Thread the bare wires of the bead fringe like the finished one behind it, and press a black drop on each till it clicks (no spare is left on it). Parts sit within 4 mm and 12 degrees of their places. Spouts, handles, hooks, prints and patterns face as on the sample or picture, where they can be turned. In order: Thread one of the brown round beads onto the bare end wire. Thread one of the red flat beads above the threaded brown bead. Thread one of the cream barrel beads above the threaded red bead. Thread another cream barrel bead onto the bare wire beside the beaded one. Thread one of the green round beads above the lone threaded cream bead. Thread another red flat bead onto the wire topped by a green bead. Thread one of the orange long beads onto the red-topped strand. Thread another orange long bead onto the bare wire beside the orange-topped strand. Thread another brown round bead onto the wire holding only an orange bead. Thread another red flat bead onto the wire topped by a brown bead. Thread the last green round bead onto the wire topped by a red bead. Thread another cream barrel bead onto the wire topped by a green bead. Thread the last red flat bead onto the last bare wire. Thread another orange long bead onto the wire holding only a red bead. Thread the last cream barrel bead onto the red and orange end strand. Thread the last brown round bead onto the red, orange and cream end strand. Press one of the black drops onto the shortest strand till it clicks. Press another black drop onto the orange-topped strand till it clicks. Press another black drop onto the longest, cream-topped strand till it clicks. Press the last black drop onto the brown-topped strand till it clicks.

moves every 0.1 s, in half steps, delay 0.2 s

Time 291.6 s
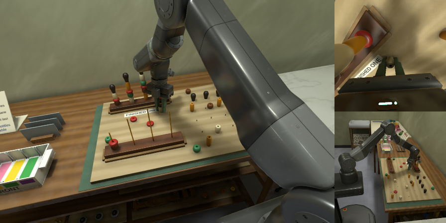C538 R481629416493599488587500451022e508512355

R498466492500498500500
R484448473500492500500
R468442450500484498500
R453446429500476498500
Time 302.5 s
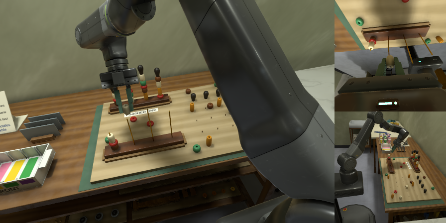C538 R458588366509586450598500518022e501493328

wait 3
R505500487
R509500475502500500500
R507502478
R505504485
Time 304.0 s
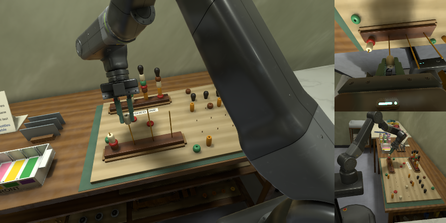C538 R459597361509587451598500518022e499493328

R504578499
R502572500
R502548500
R502522498500500502512
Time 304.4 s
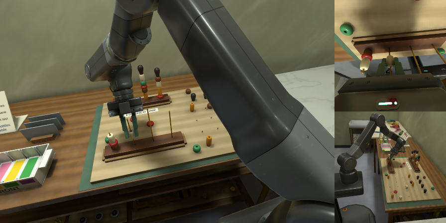C538 R459614361509587451598500518022e493501333

hold
hold
R502498500
hold
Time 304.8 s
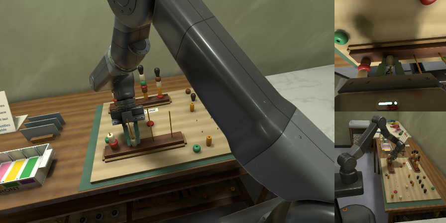C538 R459622361509587451598500518022e491505335

hold
R503492503500500500508
R500480510
R494468518
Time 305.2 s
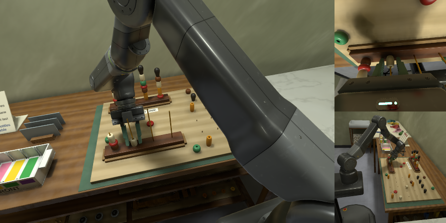C538 R459622361509587451598500518034e491505335

R486462528
R466466532
R439478530
R419492522
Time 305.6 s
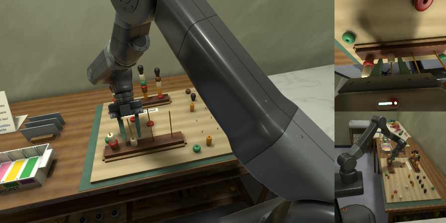C538 R457616365509587451598500518042e492504335

R410502518
R419512514
R437524510
R460530505
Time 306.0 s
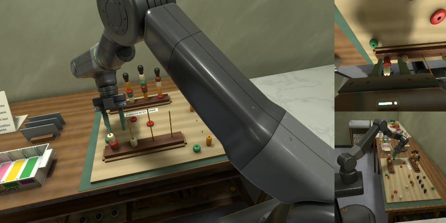C538 R440613371509587451598500518042e485514337

R484530502
R498520498
hold
hold
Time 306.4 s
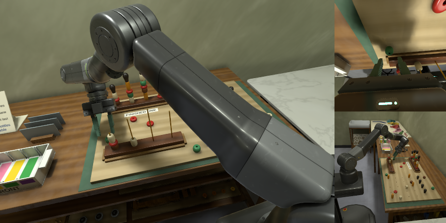C538 R430620373509587451598500518042e479525339

R502498500
hold
R502506500
R503518497
R503528497
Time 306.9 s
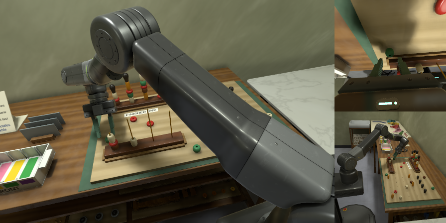C538 R430621373509587451598500518042e479525339

R502528498
R502522498
R502514498
R502506500500502500482
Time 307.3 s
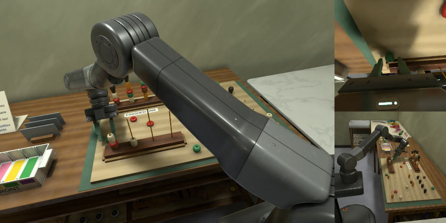C538 R430626373509587451598500518042e477528340

R502500500
hold
hold
hold
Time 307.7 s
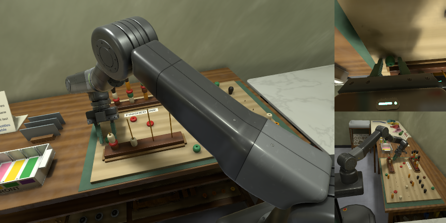C538 R430629373509587451599500517042e477529340

hold
hold
R502498500500500500496
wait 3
R503484497
R505464497
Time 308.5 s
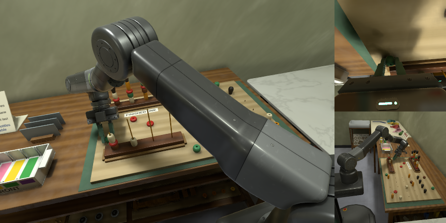C538 R430629373509587451599500517027e477530340

R520438496
R536422494
R551414491
R561414488
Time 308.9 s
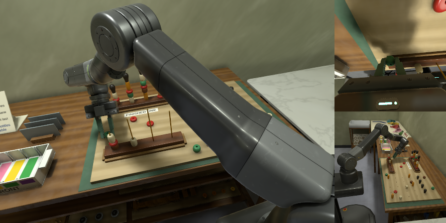C538 R433619372509587451599500517027e479524339

R567416487
R568420485
R566428483
R562436484
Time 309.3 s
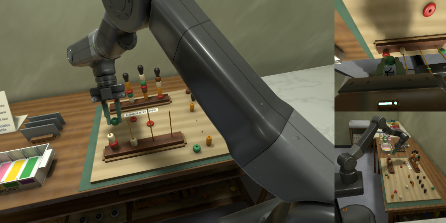C538 R446601369508587451599500517027e490506334

R546454486
R528472490
R513488495
hold
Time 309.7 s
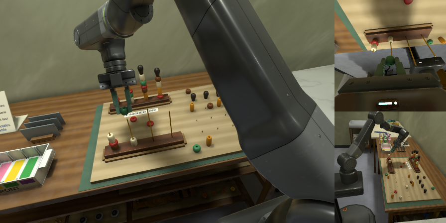C538 R457589366508587451599500517027e500494329

hold
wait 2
R505500485500498500500
R508502472
R506502472
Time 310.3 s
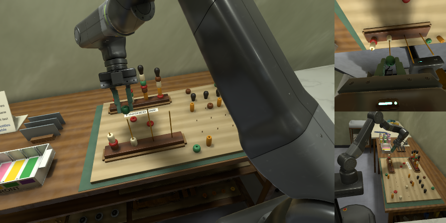C538 R458589366509586451599500517027e501493329

R506504482
R504508491
R501512496
R502518498
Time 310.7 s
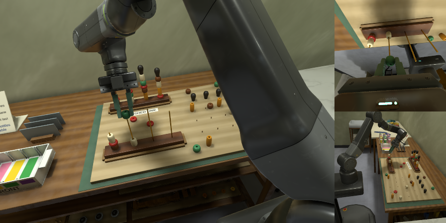C538 R459590361509586451598500518027e501491326

R502530500
R502552500
R502572500
R504580499
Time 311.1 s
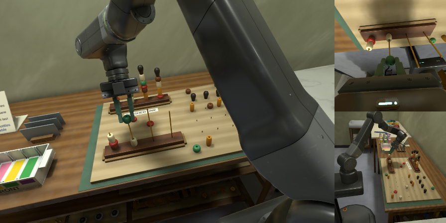C538 R459596361509586451598500518027e500492327

R504576499502500502500
R502550498
R502522498500500500513
R502504500500500500500
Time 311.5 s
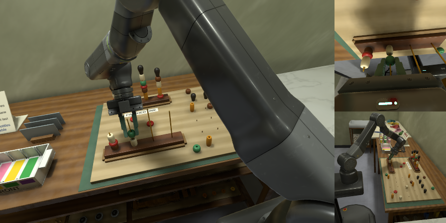C538 R459612361509587451598500518027e495500332

hold
hold
hold
hold
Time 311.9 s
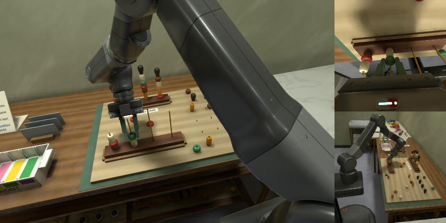C538 R459614361509587451598500518038e494501333

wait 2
R502492502500500500506
R500482508
R497472523500496502500
R495468540500486502500
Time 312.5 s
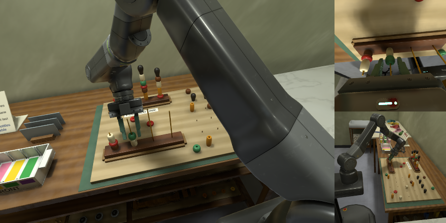C538 R459613362509587451598500518040e494501333

R493476551500476500500
R490490558500470500500
R490502558500466500500
R494506555500466500500
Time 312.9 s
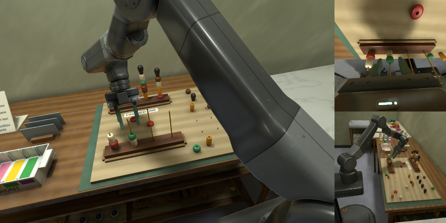C538 R457608371515587452595500531046e493503335

R493508553500466500500
R493512551502466500500
R493514551502464500500
R493514551500464500500
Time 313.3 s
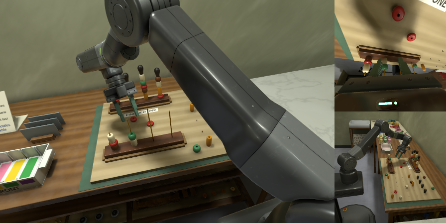C538 R455609383527587458584500554046e488514340

R493518551500466500500
R493524553500466500500
R495530550502468500500
R498538546502474500500
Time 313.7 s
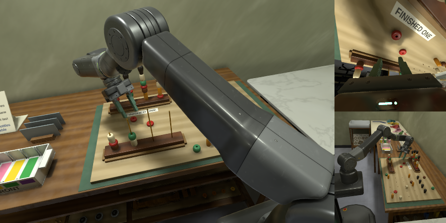C538 R453613395537587466567500574046e483526344

R499538531500482502500
R501532514500490502500
R503518503
R502508500
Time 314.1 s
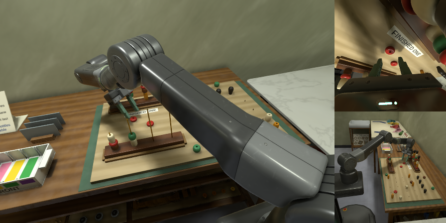C538 R452621404542587473553501585046e479540348

hold
hold
hold
R502506498
R502520498
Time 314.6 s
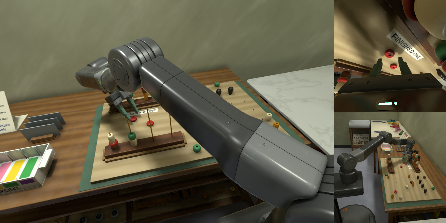C538 R452623404542587474552500585046e479542349

R500524498
R500518500
R502512500500500500482
hold
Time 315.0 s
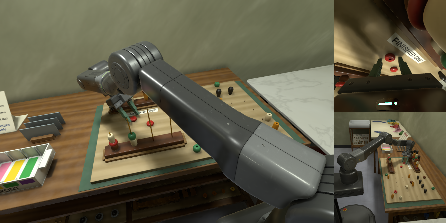C538 R451627404542587474552500585046e478544349

hold
hold
hold
hold
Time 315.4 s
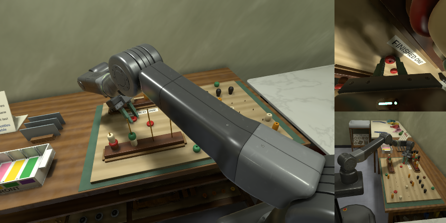C538 R451629404542587474552500585031e478545349

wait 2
R503482497
R503464493500502500500
R504442474500512500500
R508428455500524500500
R512426446500532500500
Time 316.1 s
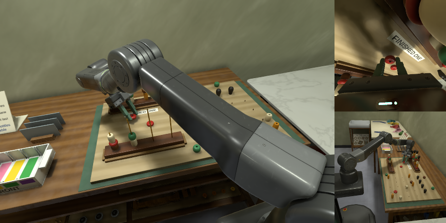C538 R451624403542587473554500584031e478543349

R514438442500536500500
R512448442498538500500
R512450442498538500500
R514450444500536500500
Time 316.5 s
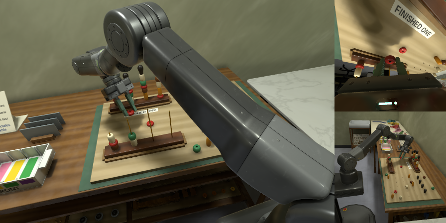C538 R453610391534587464573500569031e483524344

R514450444500536500500
R512452442500538500500
R512452444500538500500
R512454446498534500500
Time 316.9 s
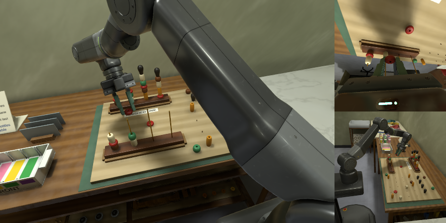C538 R456599379523587456589500545031e490509338

R512460452498530500500
R509472465500522500500
R506482480500514500500
R502490491
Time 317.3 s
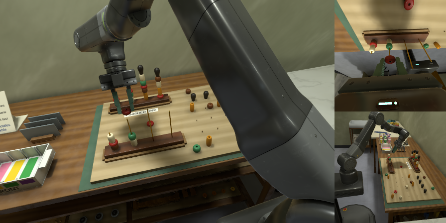C538 R458590368511587452598500522031e498496330

R503496497500502500500
hold
hold
hold
R505498485
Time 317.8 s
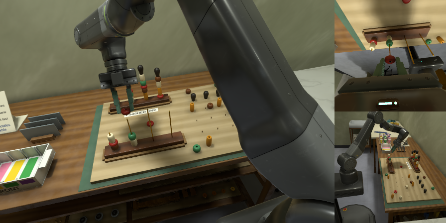C538 R458589366509587451598500518031e500493328

R506500472
R506502472
R506504482
R504508491
R501512496
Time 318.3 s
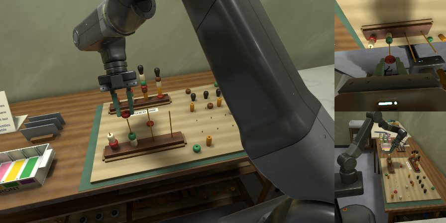C538 R458589362509587451598500518031e501491326

R502518498
R502528500
R502540500
R504550499
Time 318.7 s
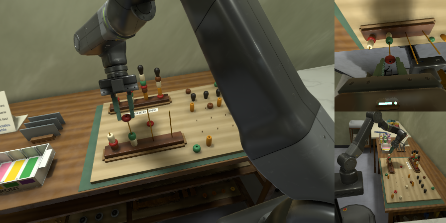C538 R459592361509587451598500518031e500492326

R503552497500500502500
R502550498
R502534500
R502518500500500500512
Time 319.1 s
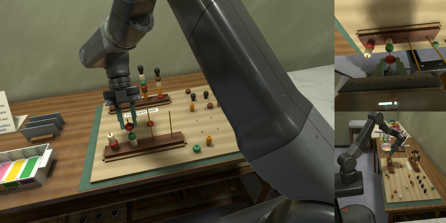C538 R459603361509587451598500518031e497496329

hold
hold
hold
hold
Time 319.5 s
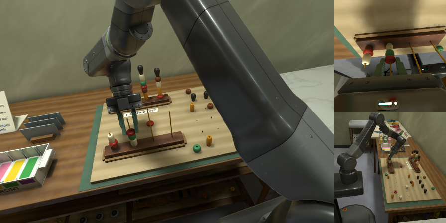C538 R459608361509587451598500518031e496498331

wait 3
R503492503
R503480512
R510472528
R526470550500502500500
